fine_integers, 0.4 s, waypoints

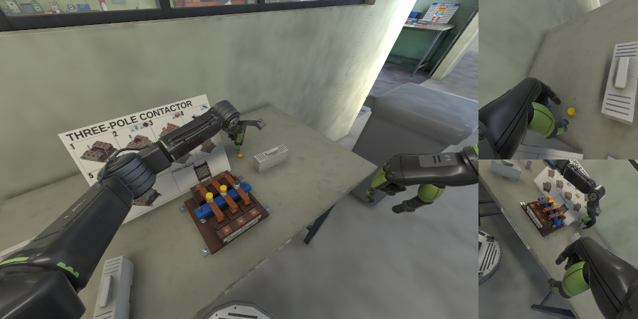R 336 -277 212, 0 0 -100, 43 90 0, 18, tips 15 24 124, 15 70 125, 6 44 74, -10 40 66, -21 39 60. L 659 58 71, -2 1 -100, -99 15 2, 19, tips 15 -23 124, 15 -71 125, 6 -44 74, -10 -40 66, -21 -39 59. Base. Camera 105 5 535, 72 7 -70, 9 -100 0
33596,-27696,21182,-6990,-30617,-50,1839,1488,2370,12422,1512,7034,12549,603,4384,7448,-980,4020,6610,-2096,3866,5992,65861,5763,7079,20367,-23787,-274,1948,1482,-2300,12436,1529,-7139,12530,638,-4356,7399,-963,-4036,6629,-2148,-3921,5949,0,0,0

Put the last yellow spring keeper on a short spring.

33582,-27683,21191,-6990,-30619,-40,1797,1499,2362,12421,1478,6957,12535,567,4403,7406,-984,4027,6608,-2069,3859,5997,67021,5637,6002,20797,-23694,-167,1947,1493,-2304,12437,1524,-7112,12525,613,-4361,7346,-966,-4037,6599,-2171,-3924,5914,-6,0,3
